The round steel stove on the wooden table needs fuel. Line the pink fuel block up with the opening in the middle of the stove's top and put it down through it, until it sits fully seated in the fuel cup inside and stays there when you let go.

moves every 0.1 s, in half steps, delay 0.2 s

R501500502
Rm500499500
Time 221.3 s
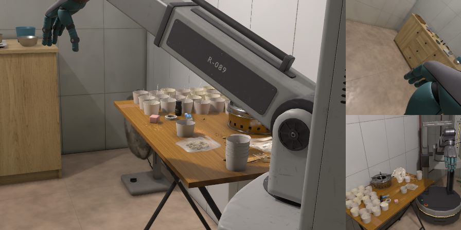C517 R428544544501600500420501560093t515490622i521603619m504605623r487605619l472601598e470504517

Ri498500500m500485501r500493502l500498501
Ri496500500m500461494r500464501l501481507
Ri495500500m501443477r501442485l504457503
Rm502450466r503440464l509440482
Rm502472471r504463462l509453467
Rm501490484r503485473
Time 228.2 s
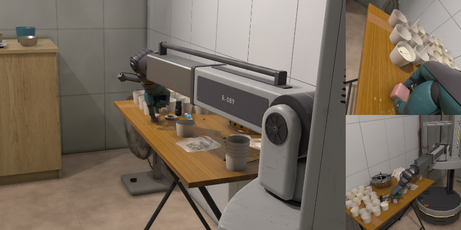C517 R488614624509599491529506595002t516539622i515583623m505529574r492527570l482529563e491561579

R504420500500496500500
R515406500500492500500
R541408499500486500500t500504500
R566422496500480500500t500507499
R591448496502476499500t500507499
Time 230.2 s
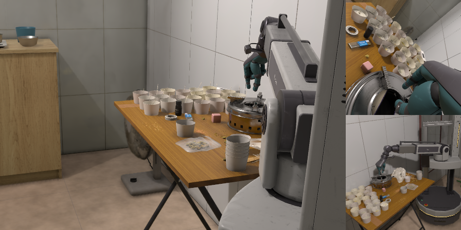C517 R574588621511599499465505593002t515539621i515582623m505529574r492527570l482529563e579540572

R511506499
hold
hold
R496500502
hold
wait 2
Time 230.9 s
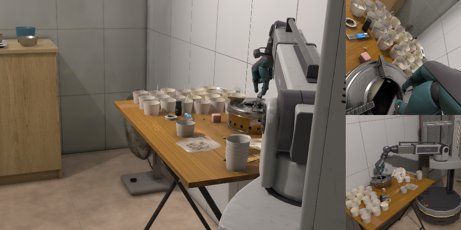C517 R578590620511599499465505593002t515539621i515582623m505529574r492527570l482529563e582541572

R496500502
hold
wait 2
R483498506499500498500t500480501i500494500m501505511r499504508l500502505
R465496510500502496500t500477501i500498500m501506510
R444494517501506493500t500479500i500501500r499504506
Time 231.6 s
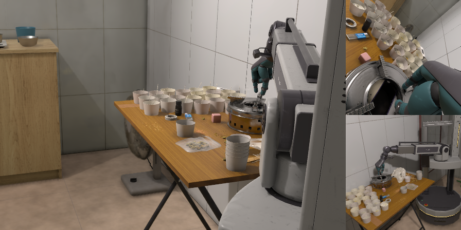C517 R578590621511599499465505594002t514538621i515581623m505529574r492527570l482529563e581541573

R424492522503510492500m500502503r500501501l500501502
R409492526503512488500m500501503r500501501l500501502
R400494531506514484500m500501503
R398504531506514484500l500501502
R401516530504514485500m500501501
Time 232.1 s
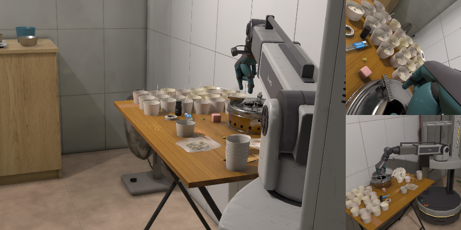C517 R560588626520598499473506596029t514514622i515581623m506535585r491531578l482531569e558540577

R423542524503512488500l500501501
R447564518502508490500
R474574510502504495500
R493572503
R503564501
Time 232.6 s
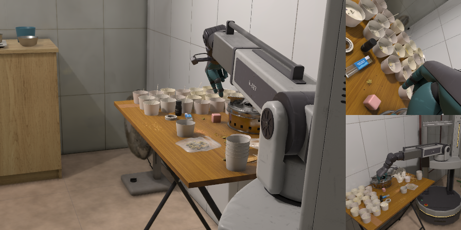C517 R540598633531595500484506598030t514514622i515581623m506536587r491532579l482532570e537551582

R504554500
R502544499
R502534499
R502524499
R501516502
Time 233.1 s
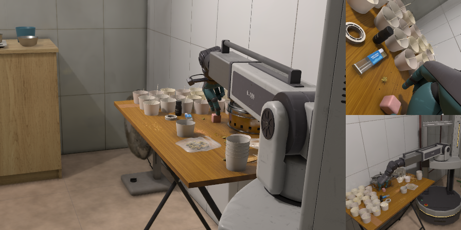C517 R541613633531595500484505599030t514514622i515581623m506536587r491532579l482532570e538563582

hold
R500502500
hold
hold
hold
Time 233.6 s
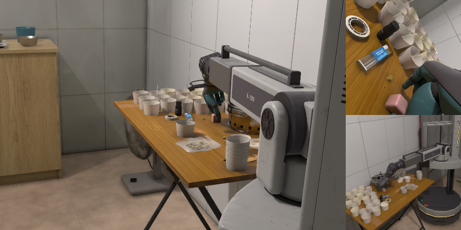C517 R541616633531595500484505599030t514514622i515581623m506536587r491532579l482532570e538565582

hold
R495498509
R494496516
R495492518
R495488518
R495488518t501500500
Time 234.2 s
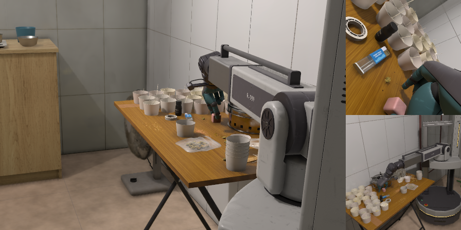C517 R541615635531595500484505599030t514514622i515581623m506536587r491532579l482532570e538564584

R496490520
R495494518
R496496515
hold
hold
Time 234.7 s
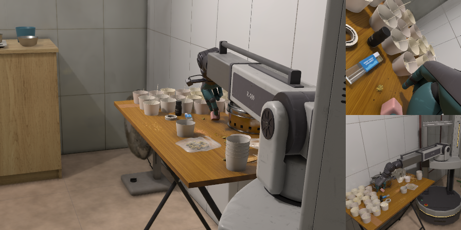C517 R540613640531595500484505599030t515514622i515581623m506536587r491532579l482532570e537562588

hold
hold
hold
R500500500
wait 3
R502504495499502507500
R505510491499504516500
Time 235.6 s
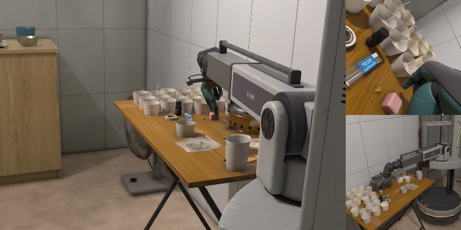C517 R540613640531595500484505599030t515514622i515581623m506536587r491532579l482532570e537562589

R508512490497506521500
R506512489497506521500
R505508491497504517500
R504506494499502512500
R501504497
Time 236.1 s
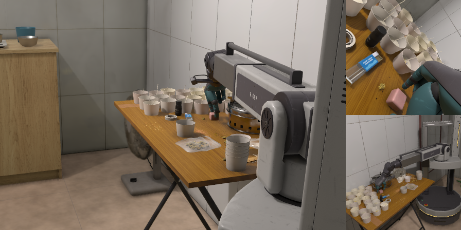C517 R541616638516599497487505599030t515514622i515581623m506536587r491532579l482532570e544563587

hold
hold
Rt501508500m499498499r500498497l501499497
Rt501512500m499498495r500498496
Rr500498496
Rt500510500m500498495r500498496l501499498
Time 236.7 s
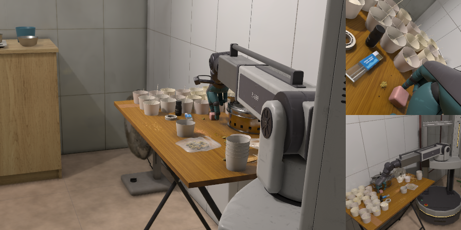C517 R541617637513599497487505599028t515515622i515581623m506536586r491531578l482532570e545564587

Rt501510499m500498496r500498496l501499498
Rt501509499l501499498
Rt501508500m500498497r500499496l501499498
Rt501507500m500498497r500499496l501499499
Rt501507500m500498497r500499497
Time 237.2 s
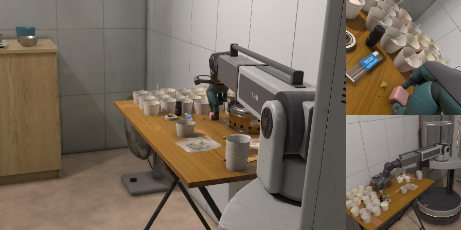C517 R541617637513599497487505599009t517533621i515581623m506532579r492528573l483530565e545564587

Rt501509499m500498497r500499497
Rt500511497m500498497
Rt500512496
R498498501t499509497
R498488501t498507497
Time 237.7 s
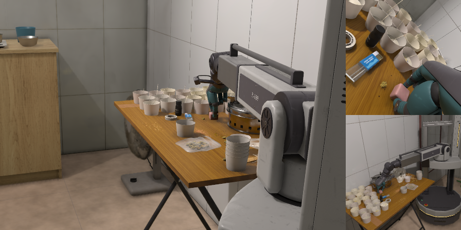C517 R541617637513599497487505599001t518540622i515583623m506530575r492527570l483529563e545564587

R497474499t497504498
R497456499t497501499
R498440501t498500499
R496426502
R498414501t499501500
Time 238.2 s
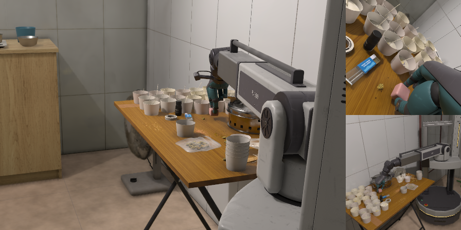C517 R541610637513599497487505599001t516541621i515584623m505529575r492527570l483529563e545556587

R505408498500498500500t499504499
R520412491498494501500t499506498
R545434477498488501500t499507497
R568458467500484500500
R581480461501480502500t499507497
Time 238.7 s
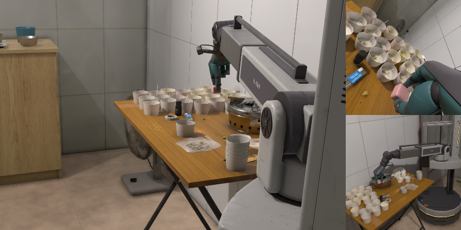C517 R543589636513599497486505599001t516540622i515583623m505529574r492527570l483529563e547540587

R585496459499480503500
R584506462498482501500
R580514463500484500500
R565522468500490500500
R550526475
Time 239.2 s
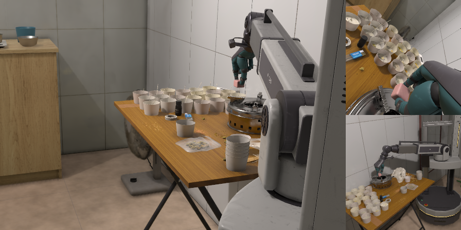C517 R566585626512599499468505594000t516542621i515584623m505529574r492527570l483529563e573537576

R533522485
R520514491
R507508497
hold
hold
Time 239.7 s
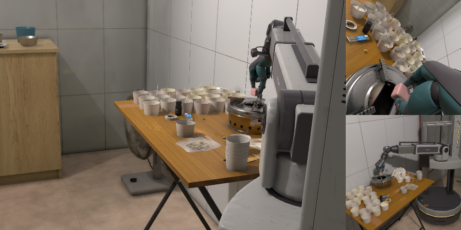C517 R577590620511599499465505593000t516542621i515584623m505529574r492527570l483529563e581541572

hold
hold
hold
R496498500
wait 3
R498514501
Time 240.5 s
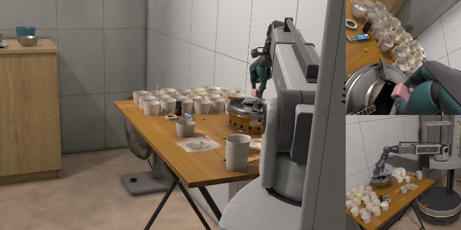C517 R576590620511599499465505594000t516542621i515584623m505529574r492527570l483529563e581541572

R500530500
R499544498500502500500
R499552498
R497550499
R497546499
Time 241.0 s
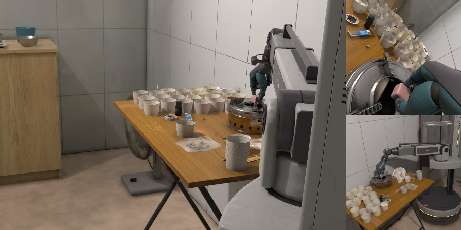C517 R577598620511599499466505594000t516542621i515584623m505529574r492527570l483529563e581548571

R496538502
R497534503
R497528503
R496522502
R496516502
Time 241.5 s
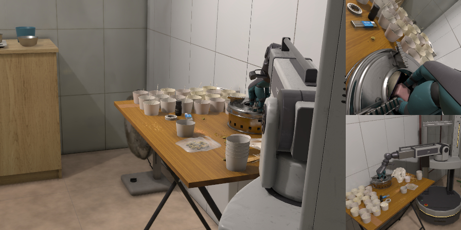C517 R576609621511599499466505594000t516542621i515584623m505529574r492527570l483529563e581557572

R498510501
R498504501
hold
hold
hold
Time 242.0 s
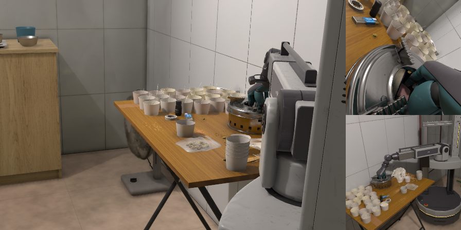C517 R576611621511599499466505594000t516542621i515584623m505529574r492527570l483529563e580559572

Rt499494500i500499500
Rt500495500i500499500
Rt500495499i500501500
Rt500495500i500501500
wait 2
Rt500500501
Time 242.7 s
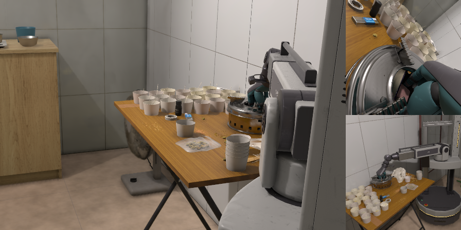C517 R576611621511599499466505594004t516537620i515584623m506529574r492527570l483529563e580559572

Rt501505500
hold
Rt500503500
Rt499500500
Rt499499500
hold
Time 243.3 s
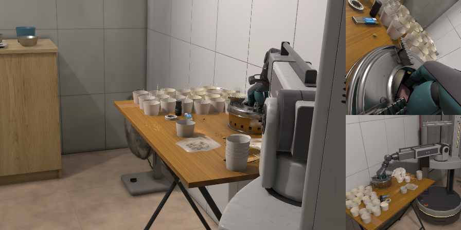C517 R576611621511599499466505594002t516539621i515584623m506529574r492527570l483529563e580559572

R498498501
R498488501
R499478498
R499464498t500499500
R499454498t499498501
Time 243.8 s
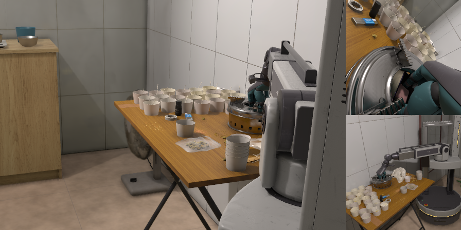C517 R576609621511599499466505594004t516538621i515584623m506529574r492527570l483529563e581557572

R497446499
R497442499
R499452498t500499500
R500468500
R498486501
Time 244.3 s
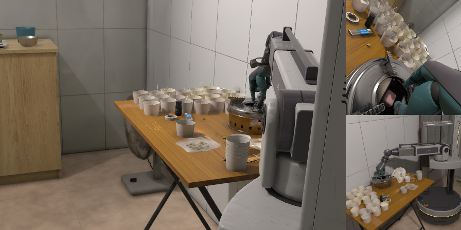C517 R576595620511599499466505594006t515536622i515584623m506529574r492527570l483529563e581546571

R498496501
hold
hold
R497480499t500483500i501492500m500508513r500503506l499503507
R497456499t500480500i501496500
R498436501t500480500i500501500m500506509
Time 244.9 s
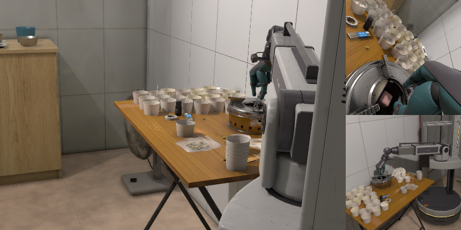C517 R576592620511599499466505594010t515532622i515582623m506530577r492527572l482529564e581543571

R498428501t500485500i500508499l501501502
R498440501t500487500i500510499m500501501r499501501l501501502
R496460502t500488500i500510498r499501501
R496480502t500489500i500510498r499501501
Rt500489500i500510497
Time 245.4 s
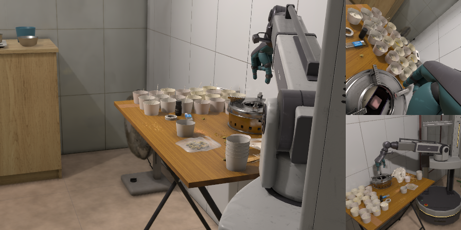C517 R577577620511599499466505594044t515505622i515590622m506537586r491531577l482532570e581530572

Rt500489500i500510497
Rt500492500
hold
hold
hold
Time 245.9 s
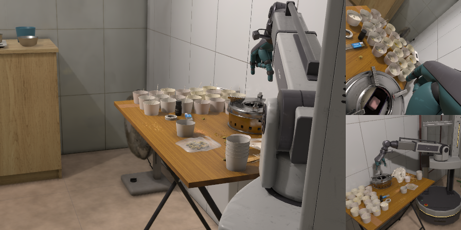C517 R576576620511599499466505594064t515491622i515603619m506537587r491531578l482532571e581530572

hold
hold
hold
hold
hold
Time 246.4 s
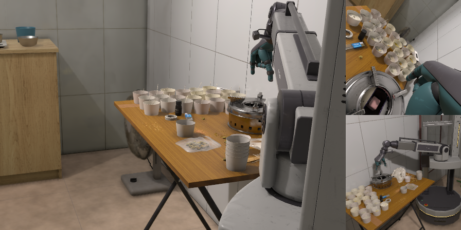C517 R576576620511599499466505594065t515490622i515603618m506537587r491531578l482532571e581530572

hold
hold
hold
hold
hold
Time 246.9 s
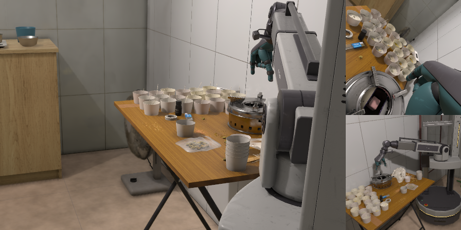C517 R576576620511599499466505594065t515490622i515603618m506537587r491531578l482532571e581530572

done
